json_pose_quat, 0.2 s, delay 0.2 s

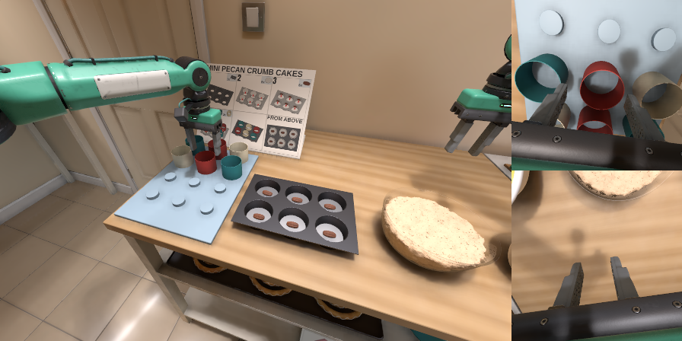R 521 -483 1014, 0 0 -100, 32 95 0, 36. L 666 140 931, -1 0 -100, 36 93 0, 74. Base. Head -1 38. Camera 141 -3 1255, 79 -2 -62, -2 -100 0
{"right": {"position": [0.521, -0.483, 1.014], "rotation": [0.002, 0.163, 0.987, -0.001], "gripper": 0.036}, "left": {"position": [0.666, 0.140, 0.931], "rotation": [0.006, -0.185, -0.983, 0.000], "gripper": 0.074}, "base": [0.000, 0.000, 0.000], "head": [-0.021, 0.662]}

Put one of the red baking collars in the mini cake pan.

{"right": {"position": [0.520, -0.483, 1.014]}, "left": {"position": [0.672, 0.145, 0.930], "rotation": [0.002, -0.164, -0.987, -0.001]}}
